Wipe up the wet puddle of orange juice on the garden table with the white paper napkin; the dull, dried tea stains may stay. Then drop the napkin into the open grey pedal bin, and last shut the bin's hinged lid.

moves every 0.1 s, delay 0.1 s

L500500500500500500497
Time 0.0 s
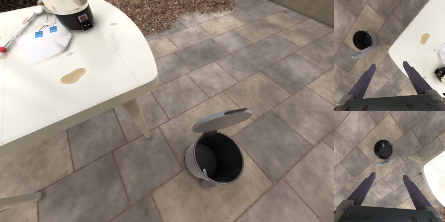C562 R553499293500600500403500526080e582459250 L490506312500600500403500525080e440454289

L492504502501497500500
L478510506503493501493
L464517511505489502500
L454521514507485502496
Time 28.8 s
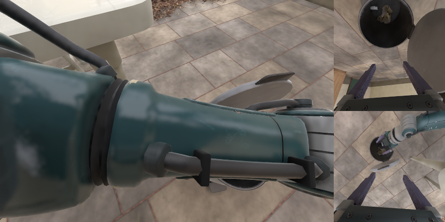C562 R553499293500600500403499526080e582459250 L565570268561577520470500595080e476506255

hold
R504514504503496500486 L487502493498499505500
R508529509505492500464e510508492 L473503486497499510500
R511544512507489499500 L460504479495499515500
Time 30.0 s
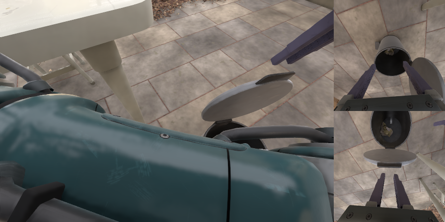C562 R563543305497597525401500489020e588476240 L533572252525597509466500594080e464511256

R500526502
R500515500
R500505500
hold
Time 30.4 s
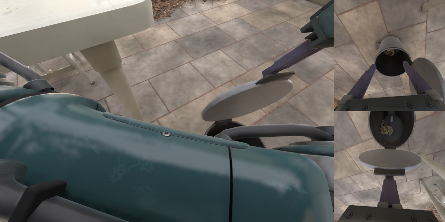C562 R563551306497597526401500488000e586481241 L534572252524597508466500594080e464511256

hold
hold
R502500491
R503501481
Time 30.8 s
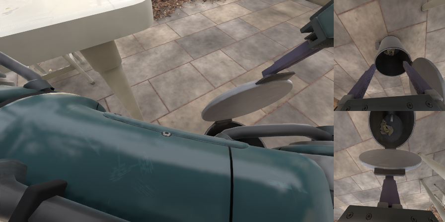C562 R564551305497597526401500489000e586481240 L534572252524597509466500594080e464511256

R504502474
R504502474
R504502475
R504503475
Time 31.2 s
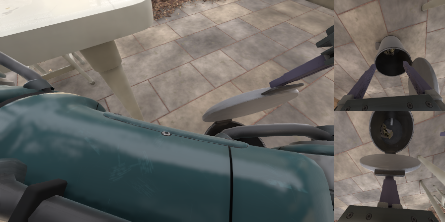C562 R565552295497597526401500489000e592480232 L534572252524597508466500594080e464511256

R505504475
R504505474
R504506475
R504507476
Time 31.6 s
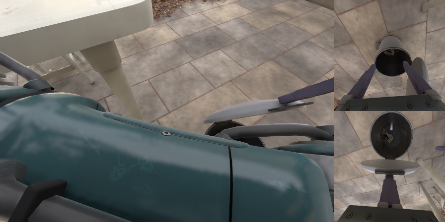C562 R567553286497597526401500489000e595480226 L534572252524597508466500594080e464511256

R504507478
R504507480
R502505487
hold
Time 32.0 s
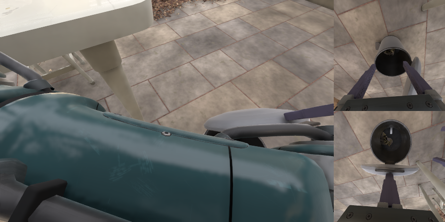C562 R568556277497597526401500489000e598479218 L534572252524597508466500594080e464511257

hold
hold
hold
hold
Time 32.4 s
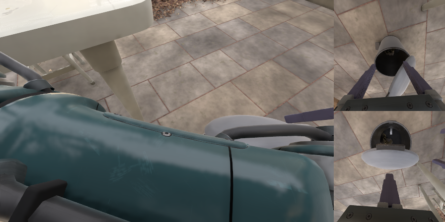C562 R568556277497597526401500489000e598479218 L534572252524597508466500594080e464511256

hold
hold
hold
hold
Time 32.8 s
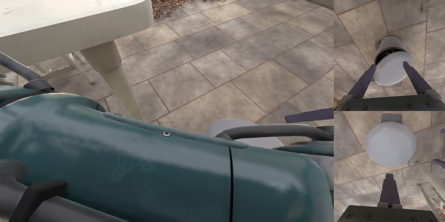C562 R568556277497597526401500489000e598479218 L534572252524597508466500594080e464511256

R500494500500499500513
R500489500500499500527
R501486500
R501486499500501500540
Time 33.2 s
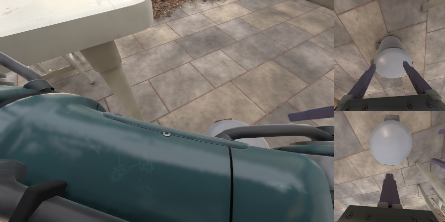C562 R568553277497597526401500488000e599478217 L534572252524597508466500594080e464511256

R500485500
R500485500500500500540
R500486500500500500540
R501486500500500500540
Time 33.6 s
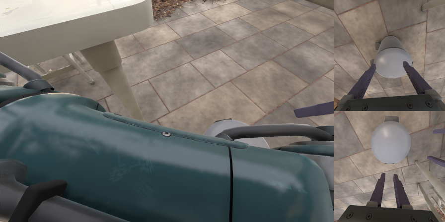C562 R568547277497597526401500488032e600475216 L534572252524597508466500594080e464511256

R500486500500500500535
R500486500500500500539
R499486500
R500487500
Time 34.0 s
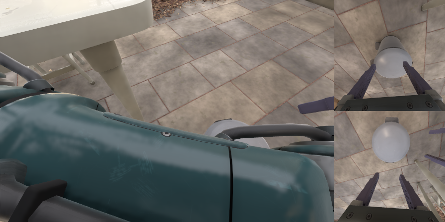C562 R568541277497596526401500488068e600473216 L534572252524597508466500594080e464511256

R500492500
hold
hold
hold
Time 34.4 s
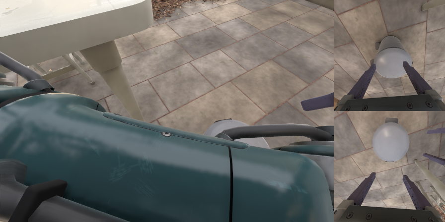C562 R568539277497597526401500488080e600472216 L534572252524597508466500594080e464511256

R500500500
hold
hold
hold
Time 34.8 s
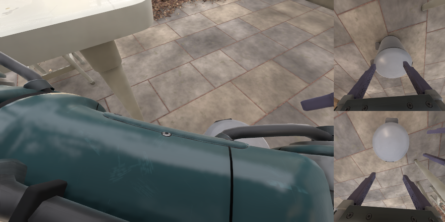C562 R568539277497597526401500488080e600472216 L534572252524597508466500594080e464511256

hold
hold
hold
hold
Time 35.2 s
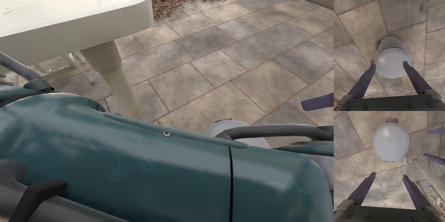C562 R568539277497597526401500488080e600472216 L534572252524597508466500594080e464511256

hold
hold
hold
hold
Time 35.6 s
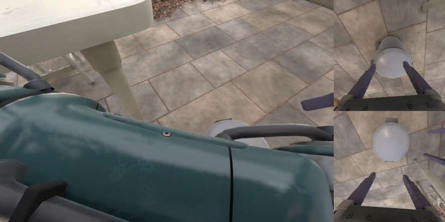C562 R568539277497597526401500488080e600472216 L534572252524597508466500594080e464511256

done
